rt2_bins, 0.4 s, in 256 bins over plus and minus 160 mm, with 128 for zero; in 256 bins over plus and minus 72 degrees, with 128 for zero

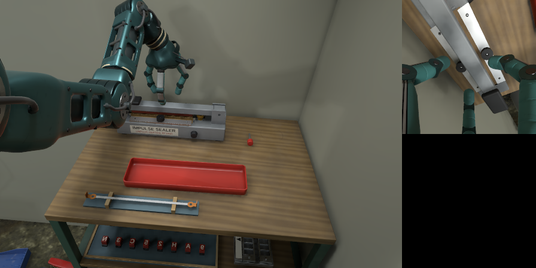R 639 -116 138, 0 0 -100, -43 90 0, 63, tips 0 -40 152, 35 20 152, -35 20 152. Base. Camera -88 -204 574, 78 -3 -63, 0 -100 4

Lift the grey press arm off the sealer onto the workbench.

0 129 127 116 128 128 128 145 128 128 128 128 128 128 128 128 128 128 128 128
